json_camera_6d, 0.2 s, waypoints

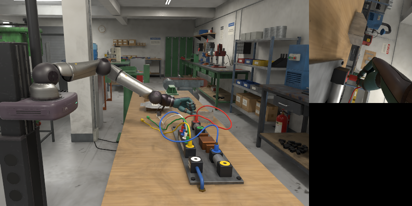R 224 61 1316, 71 54 -45, 66 -28 70, 0, tips 12 38 125, 16 55 127, 6 45 66, -10 42 59, -22 41 53. Base. Camera 450, 1 -97 -22
{"arm": {"position": [0.224, 0.061, 1.316], "rotation": [-0.251, 0.795, 0.552, 0.657, -0.279, 0.700], "gripper": 0.000, "thumb": [0.012, 0.038, 0.125], "index": [0.016, 0.055, 0.127], "middle": [0.006, 0.045, 0.066], "ring": [-0.010, 0.042, 0.059], "little": [-0.022, 0.041, 0.053]}, "base": [0.000, 0.000, 0.000]}

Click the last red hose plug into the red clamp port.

{"arm": {"position": [0.219, 0.080, 1.314], "rotation": [-0.296, 0.800, 0.522, 0.573, -0.288, 0.767], "gripper": 0.000, "thumb": [0.016, 0.049, 0.122], "index": [0.018, 0.041, 0.123], "middle": [0.006, 0.044, 0.066], "ring": [-0.010, 0.042, 0.058], "little": [-0.022, 0.041, 0.052]}, "base": [0.000, 0.000, 0.000]}
